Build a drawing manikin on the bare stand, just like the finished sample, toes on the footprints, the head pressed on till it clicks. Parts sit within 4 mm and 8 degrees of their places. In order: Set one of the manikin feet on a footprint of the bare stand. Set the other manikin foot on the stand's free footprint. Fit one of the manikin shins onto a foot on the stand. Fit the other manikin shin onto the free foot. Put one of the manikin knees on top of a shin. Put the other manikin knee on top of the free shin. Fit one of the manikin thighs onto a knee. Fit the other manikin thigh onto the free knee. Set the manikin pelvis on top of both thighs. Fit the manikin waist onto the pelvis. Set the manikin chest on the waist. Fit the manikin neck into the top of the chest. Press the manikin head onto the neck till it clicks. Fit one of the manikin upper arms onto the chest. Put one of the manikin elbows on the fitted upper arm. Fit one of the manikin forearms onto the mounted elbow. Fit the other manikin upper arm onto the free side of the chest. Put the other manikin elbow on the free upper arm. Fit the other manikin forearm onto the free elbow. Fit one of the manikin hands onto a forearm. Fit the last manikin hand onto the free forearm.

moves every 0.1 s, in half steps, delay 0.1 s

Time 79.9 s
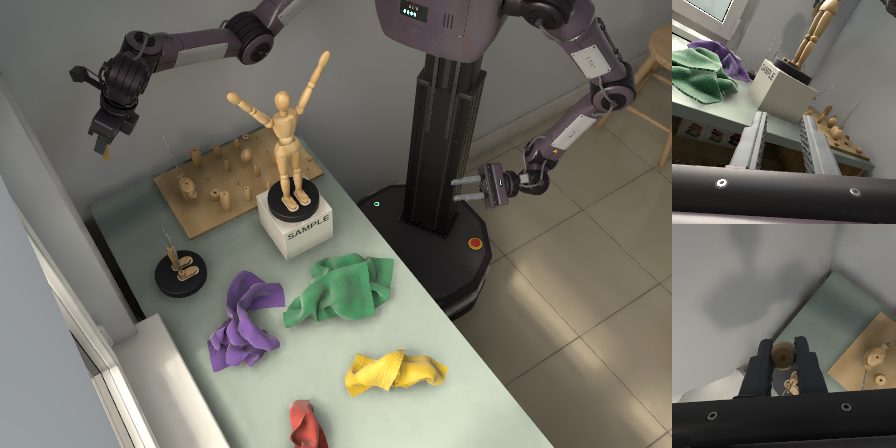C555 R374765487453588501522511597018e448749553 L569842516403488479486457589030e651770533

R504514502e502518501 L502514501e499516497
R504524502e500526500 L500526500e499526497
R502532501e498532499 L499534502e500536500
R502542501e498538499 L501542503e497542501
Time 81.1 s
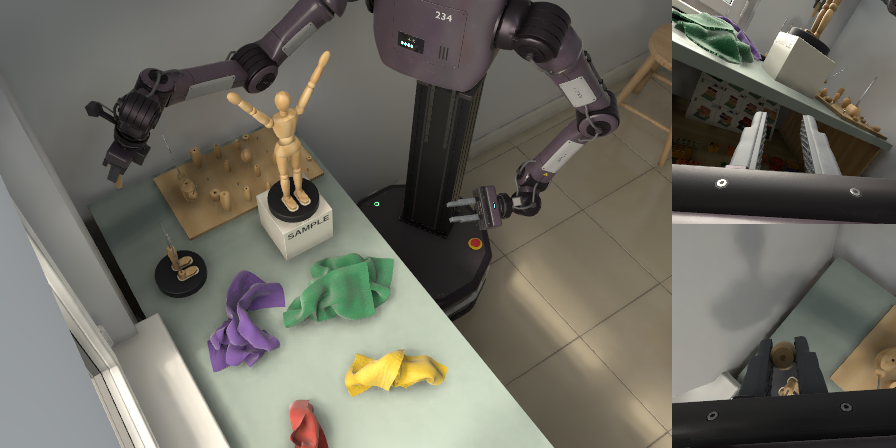C555 R374790487453588501522511597018e448774553 L569868516403488479486457589030e649795534

R502540501e498538499 L500540500e501542498
R502540501e498538499 L500542500e498542499
R501538503e500538500 L502540501e498540499
R503534504e498536499 L502536501e501538498
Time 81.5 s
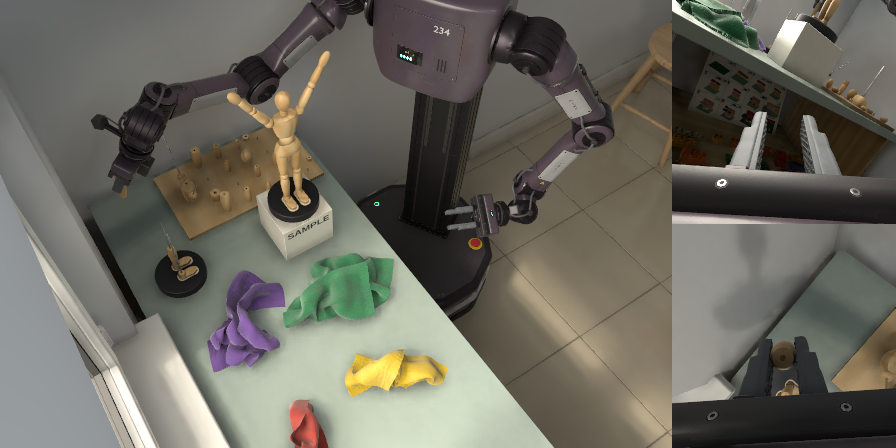C555 R374800487453588501522511597018e448783553 L569877516403488479486457589030e649804534

R504534502e499536497 L502536501e502538496
R502536501e499538497 L502540501e501540498
R502540501e498540499 L502542501e500542500
R502540501e498538499 L501540503e500542500
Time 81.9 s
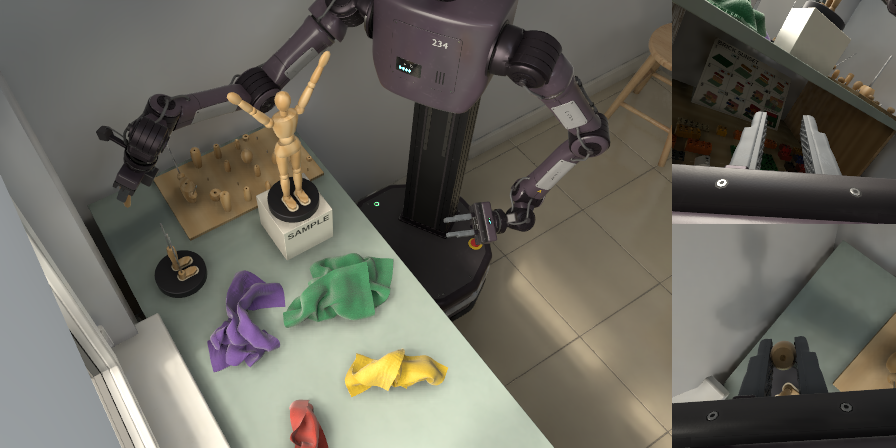C555 R374807487453588501522511597018e448790553 L569885516403488479486457589030e649811534

R501538503e498538499 L499538502e501540498
R501534503e499536497 L500536500e504538495
R503528504e498536495 L502530501e511534492
R504518502e500524496 L502520501e508522493
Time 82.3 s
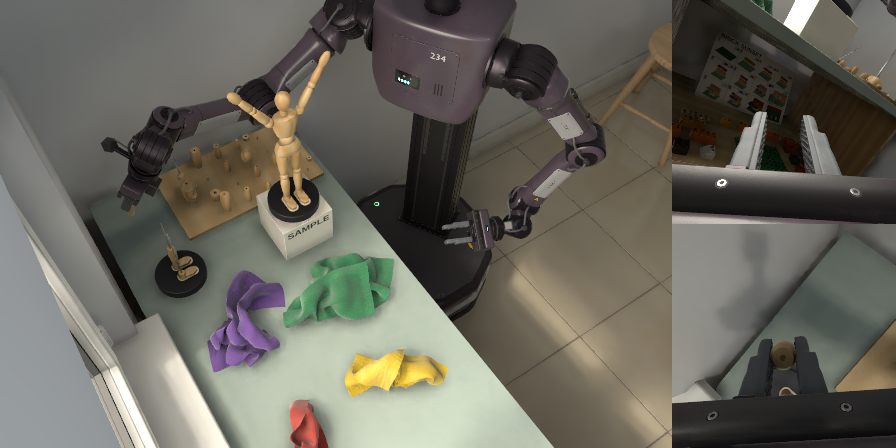C555 R374816487453588501522511597018e448798553 L569893516403488479486457589030e650820534

Re499508497 Le502510496
hold
hold
hold
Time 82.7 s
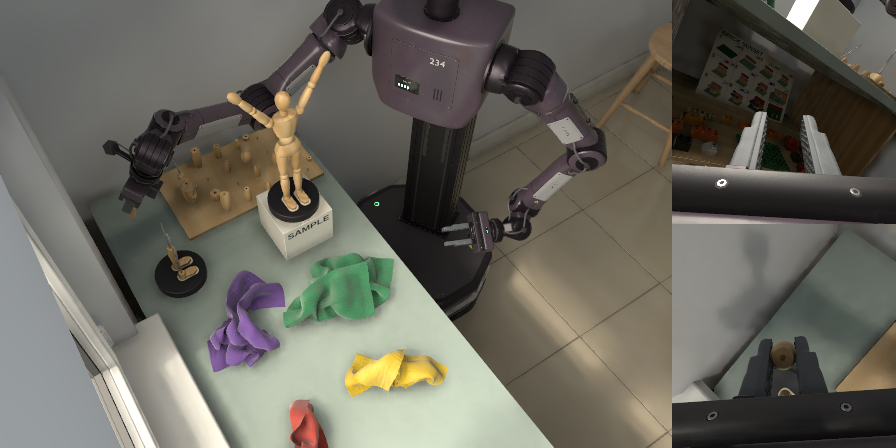C555 R374817487453588501522511597018e448802553 L569895516403488479486457589030e651823533

R510482489498504499500
R519462474499510497500
R532446460500512496500
R545440453501514494500
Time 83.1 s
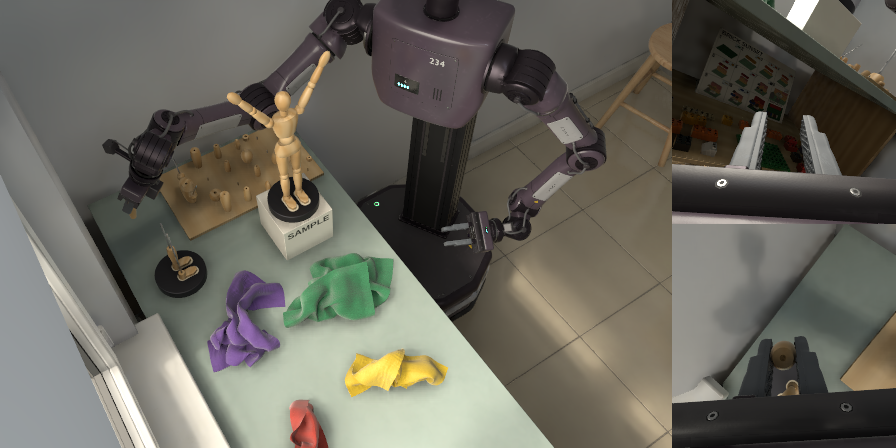C555 R377812483454589502527511596018e448799550 L569895516403488479486457589030e651823533

R554442448502516492500
R561450447504516491500
R568466450507514490500
R570480456510512489500
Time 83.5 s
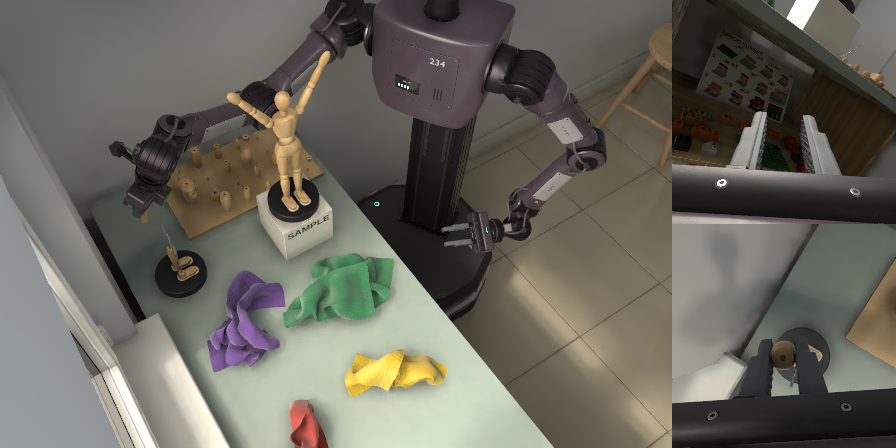C555 R391800470462592511540506591018e453784535 L569895516403488479486457589030e651823533

R554498470508510493500
R535510488504506495500
R516512499
hold
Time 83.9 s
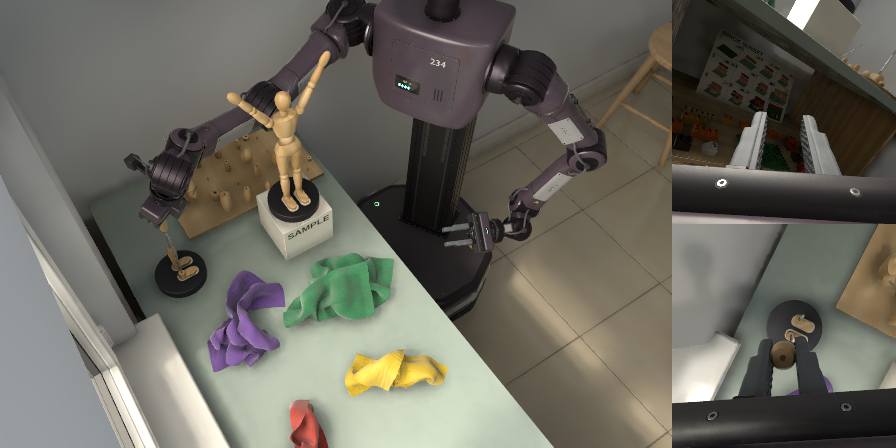C555 R399801465467593517545500589018e456780531 L569895516403488479486457589030e651823533

R501500503500502500500
hold
hold
R497510510
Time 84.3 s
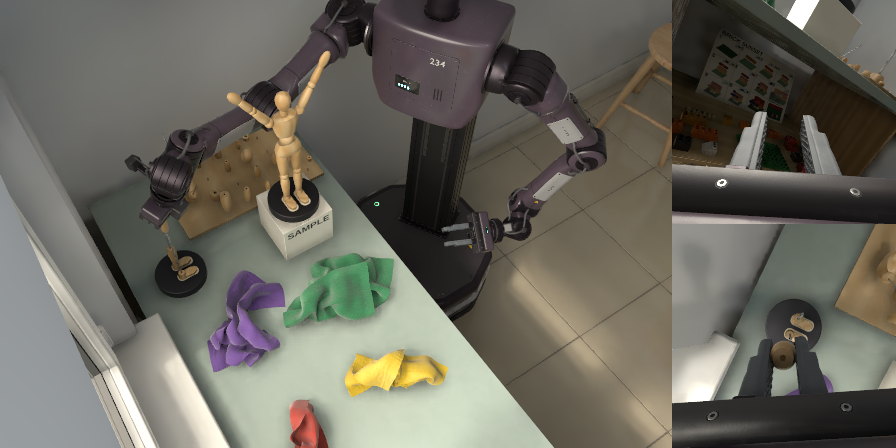C555 R399801465467593517546500589018e456780531 L569895516403488479486457589030e651823533

R494520517
R495522515
R498518508
R500514504
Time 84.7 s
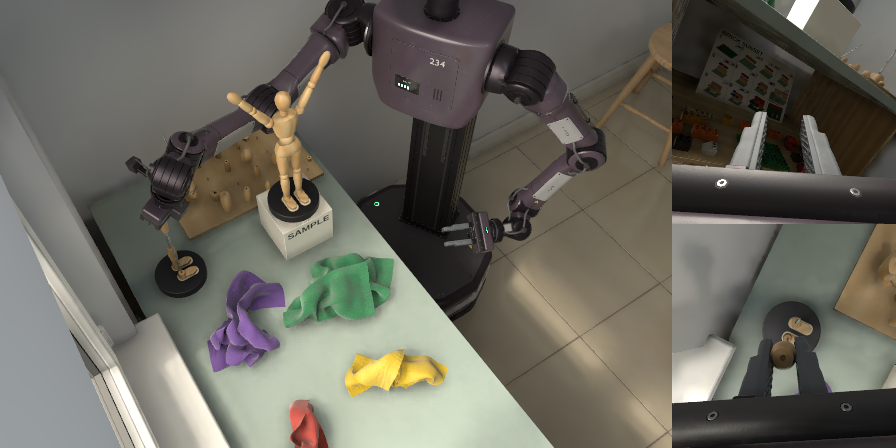C555 R398806468467593517546500589018e456784533 L569895516403488479486457589030e651823533

R501512503 L502500501
R501512503
R501512503
R501510503
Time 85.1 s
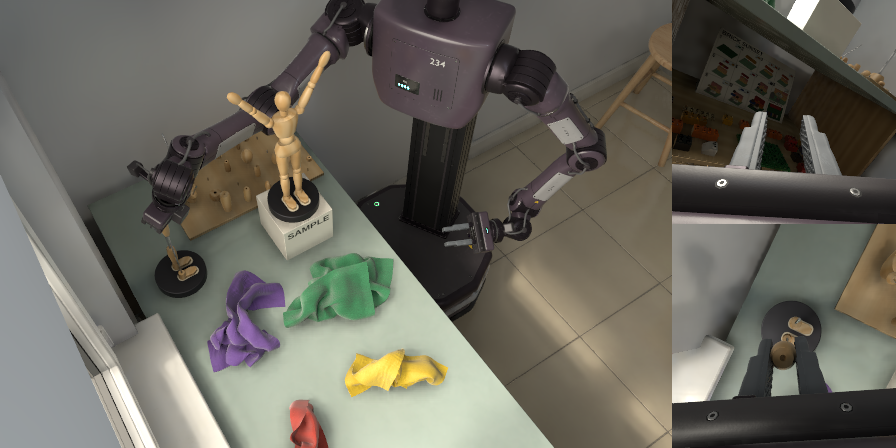C555 R398809468467593517546500589018e456786533 L569895516403488479486457589030e651823533

R501508503
hold
R503500504
hold
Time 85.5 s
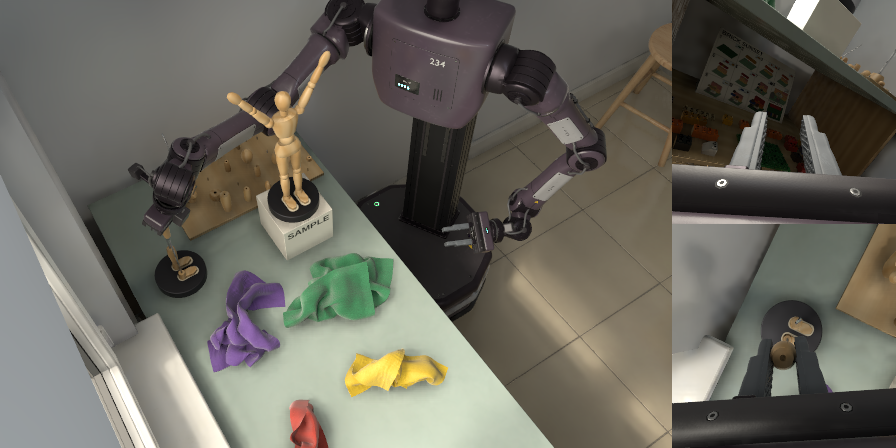C555 R398810468467593517546500589018e456787534 L569895516403488479486457589030e651823533

hold
R502518501
R501540503
R501560503
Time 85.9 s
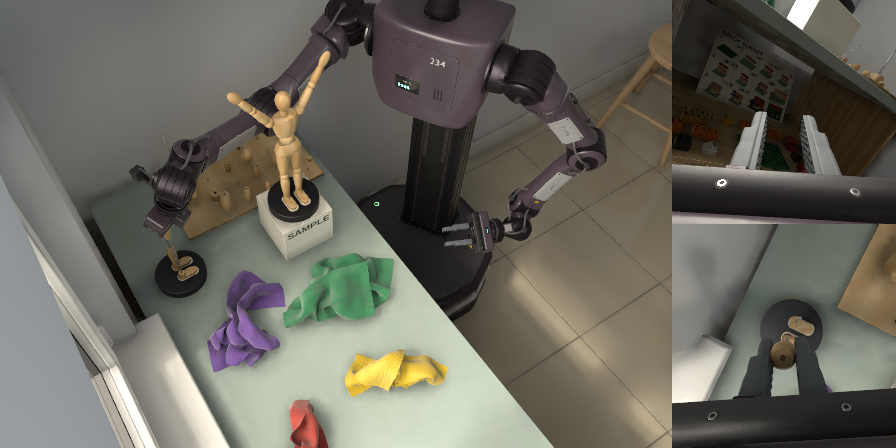C555 R398813468467593517546500589019e456787534 L569895516403488479486457589030e651823533

R499572502497500501500
R501580503
R502580501
R502580501
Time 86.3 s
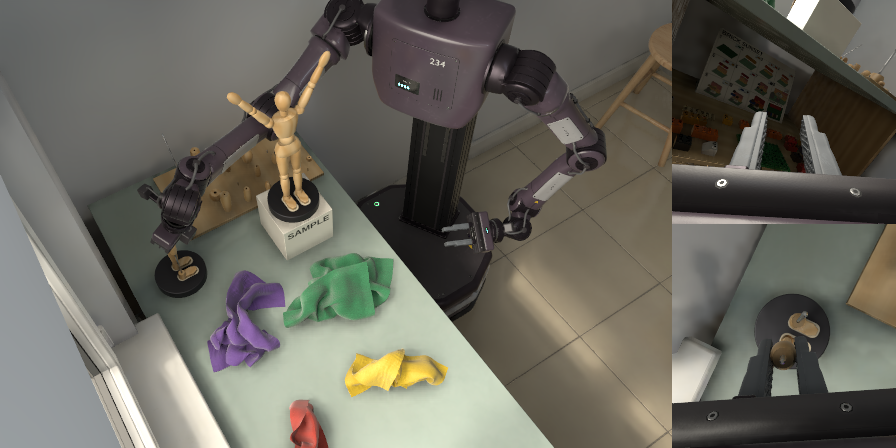C555 R398832468466593517546500589018e457795537 L569895516403488479486457589030e651823533

R502576501
R501564503
R501548503
R504532502
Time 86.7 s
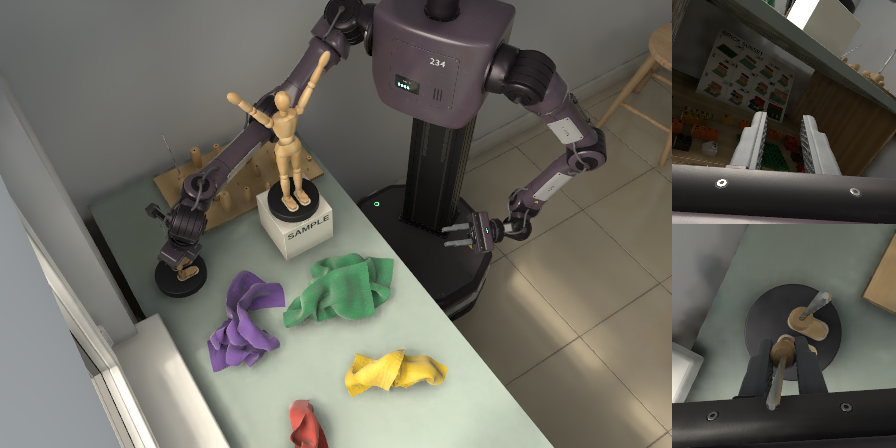C555 R398846468466593517546501589018e457798538 L569895516403488479486457589030e651823533

R504518502
R501506503
hold
R501500503
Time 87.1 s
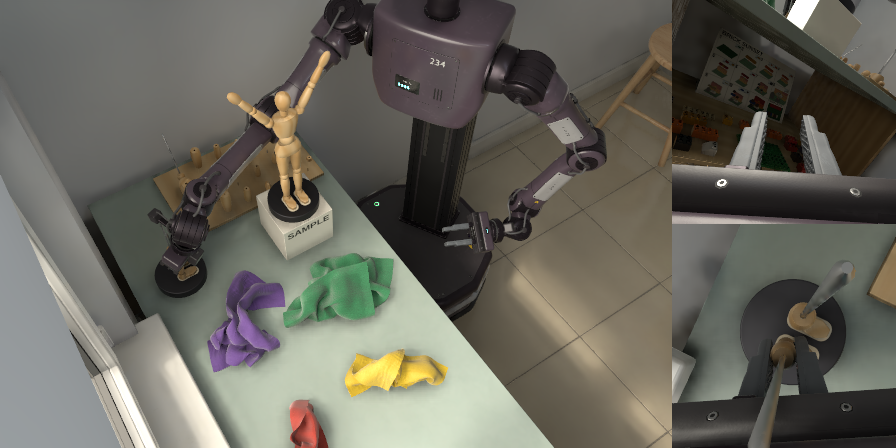C555 R398849468466593516546501589018e457799538 L569895516403488479486457589030e651823533

hold
R501500503500500500510
R501500503500500500508
hold
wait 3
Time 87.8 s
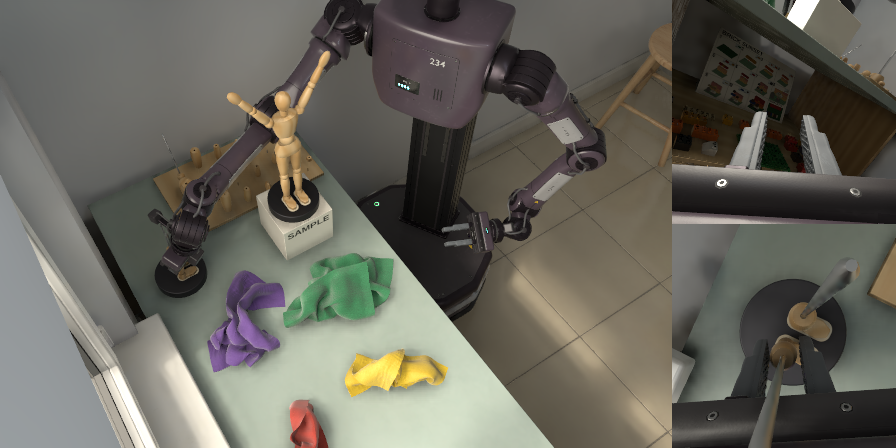C555 R398850468466593517546501589026e457799538 L569895516403488479486457589030e651823533

R501494503
R501476503
R501452503
R501424503
R502402501
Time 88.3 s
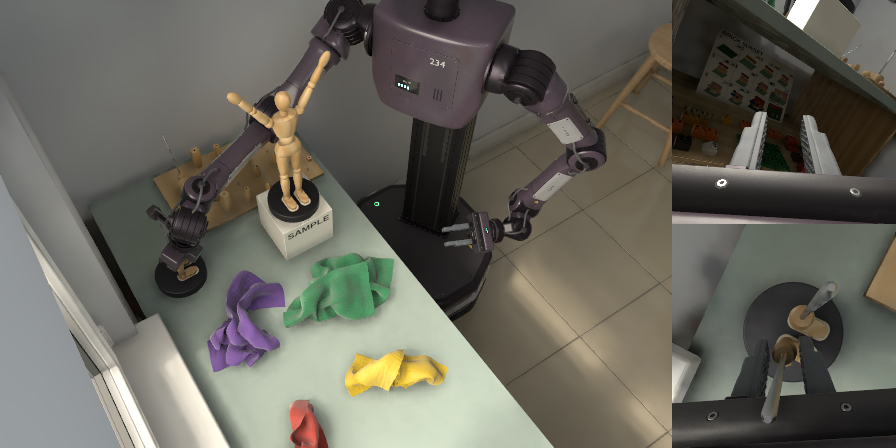C555 R398844468466593517546501589026e457798538 L569895516403488479486457589030e651823533

R502394501
R501392503
R501392503
R501394503
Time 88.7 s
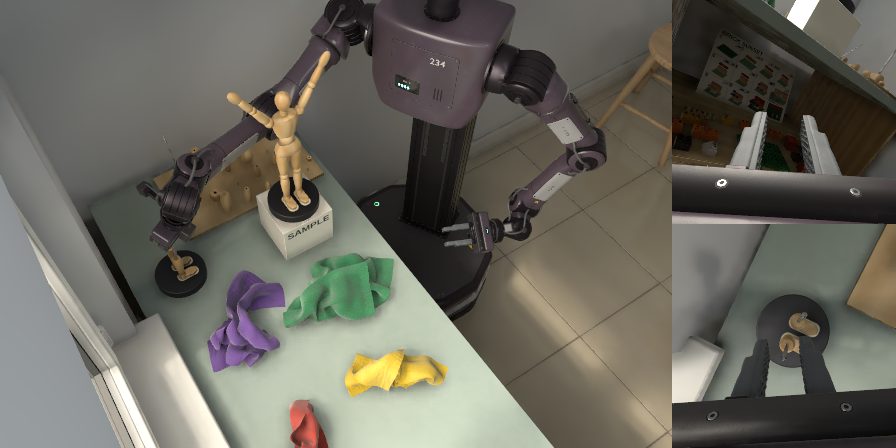C555 R398819468466593516546501589026e456790535 L569895516403488479486457589030e651823533

R502406501499498502500
R503428495496496505500
R504466482490490511500
R506504469486484515500
